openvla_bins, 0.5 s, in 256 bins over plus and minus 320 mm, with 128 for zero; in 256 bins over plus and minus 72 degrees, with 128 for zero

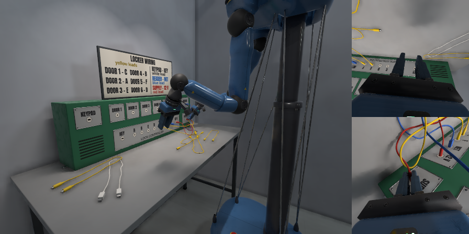R 121 14 1473, -61 77 -16, -46 -52 -72, 11. L -57 41 770, -32 82 47, -70 14 -71, 30. Base. Camera 1157, -2 -99 -17

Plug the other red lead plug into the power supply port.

124 127 131 128 128 128 1 128 128 128 128 128 128 81 128 128 128
